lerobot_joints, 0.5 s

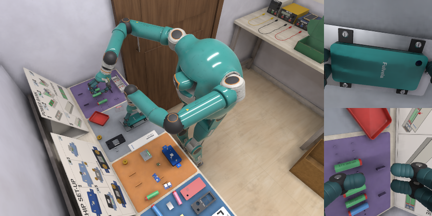R joints 86 74 -68 109 68 -71 57, 568 -259 134, 51 -1 -86, 86 5 51, 30, tips 0 -24 129, 12 23 130, -12 23 130. L joints 93 24 -76 87 -96 85 91, 432 -56 24, -1 -1 -100, 99 15 -1, 126, tips 0 75 144, 12 -72 146, -12 -71 147. Torso joints 467. Base. Camera 661 646 1008, -32 -55 -78, -86 51 0
{"right_j1.pos": 85.8, "right_j2.pos": 73.9, "right_j3.pos": -68.4, "right_j4.pos": 109.3, "right_j5.pos": 67.7, "right_j6.pos": -70.7, "right_j7.pos": 57.4, "right_grip.pos": 24, "right_thumb_x.pos": 0.0, "right_thumb_y.pos": -24.1, "right_thumb_z.pos": 129.4, "right_index_x.pos": 11.5, "right_index_y.pos": 22.8, "right_index_z.pos": 130.2, "right_middle_x.pos": -11.5, "right_middle_y.pos": 22.9, "right_middle_z.pos": 130.2, "left_j1.pos": 93.5, "left_j2.pos": 23.8, "left_j3.pos": -76.2, "left_j4.pos": 86.9, "left_j5.pos": -96.2, "left_j6.pos": 84.9, "left_j7.pos": 91.0, "left_grip.pos": 100, "left_thumb_x.pos": 0.0, "left_thumb_y.pos": 75.0, "left_thumb_z.pos": 144.2, "left_index_x.pos": 11.5, "left_index_y.pos": -71.8, "left_index_z.pos": 146.4, "left_middle_x.pos": -11.5, "left_middle_y.pos": -71.4, "left_middle_z.pos": 146.5, "t1.pos": 466.5, "forward.pos": 0.0, "left.pos": 0.0, "turn_left.pos": 0.0}

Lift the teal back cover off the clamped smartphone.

{"right_j1.pos": 85.9, "right_j2.pos": 73.9, "right_j3.pos": -68.4, "right_j4.pos": 109.2, "right_j5.pos": 67.7, "right_j6.pos": -70.7, "right_j7.pos": 57.3, "right_grip.pos": 23, "right_thumb_x.pos": 0.0, "right_thumb_y.pos": -23.9, "right_thumb_z.pos": 129.3, "right_index_x.pos": 11.5, "right_index_y.pos": 22.3, "right_index_z.pos": 130.8, "right_middle_x.pos": -11.5, "right_middle_y.pos": 22.3, "right_middle_z.pos": 130.8, "left_j1.pos": 93.3, "left_j2.pos": 23.7, "left_j3.pos": -76.1, "left_j4.pos": 86.4, "left_j5.pos": -95.8, "left_j6.pos": 84.9, "left_j7.pos": 90.4, "left_grip.pos": 85, "left_thumb_x.pos": 0.0, "left_thumb_y.pos": 54.4, "left_thumb_z.pos": 148.9, "left_index_x.pos": 11.5, "left_index_y.pos": -56.5, "left_index_z.pos": 149.3, "left_middle_x.pos": -11.5, "left_middle_y.pos": -57.7, "left_middle_z.pos": 149.9, "t1.pos": 466.3, "forward.pos": 0.0, "left.pos": 0.0, "turn_left.pos": 0.0}
